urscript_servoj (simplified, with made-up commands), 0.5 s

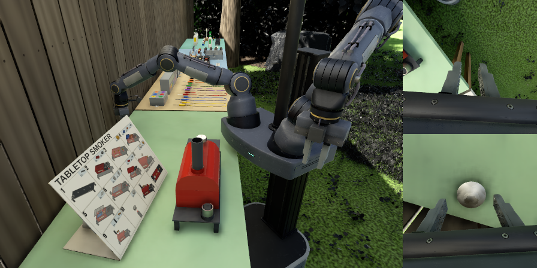R joints 19 60 -40 53 21 62 -37, 531 -545 58, 0 0 -100, 15 99 0, 72. L joints 12 -13 -12 114 -22 71 3, 273 389 297, 0 0 -100, -34 94 0, 26. Torso joints 575. Base. Camera 791 708 675, -44 -76 -48, -86 51 -1
right: servoj([0.3304, 1.0536, -0.7045, 0.9196, 0.3699, 1.0790, -0.6504])
right: rq_move(88)
left: servoj([0.2033, -0.2201, -0.2054, 1.9903, -0.3861, 1.2416, 0.0460])
left: rq_move(195)
set_torso([0.575])
set_base([0.000, 0.000, 0.0000])

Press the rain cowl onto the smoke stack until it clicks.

right: servoj([0.3228, 1.0501, -0.7048, 0.9296, 0.3683, 1.0732, -0.6478])
set_base([0.000, 0.000, 0.0004])
